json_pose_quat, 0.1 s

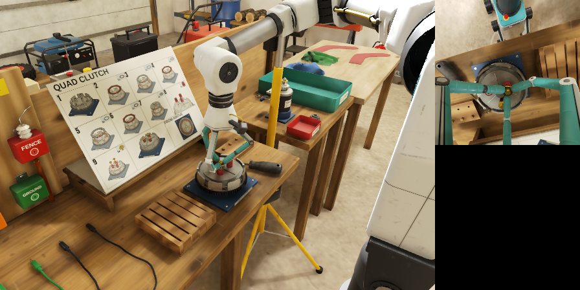R 439 -152 67, 0 0 -100, 74 67 0, 15, tips 0 -12 166, 14 7 167, -13 6 167. Base. Camera 59 414 591, 48 -69 -54, -82 -57 0
{"arm": {"position": [0.439, -0.152, 0.067], "rotation": [0.002, 0.407, 0.913, -0.001], "gripper": 0.015, "thumb": [0.000, -0.012, 0.166], "index": [0.014, 0.007, 0.167], "middle": [-0.013, 0.006, 0.167]}, "base": [0.000, 0.000, 0.000]}

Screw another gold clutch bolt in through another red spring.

{"arm": {"position": [0.439, -0.153, 0.062], "gripper": 0.000, "thumb": [0.000, -0.006, 0.163], "index": [0.004, 0.002, 0.162], "middle": [-0.003, 0.001, 0.162]}}
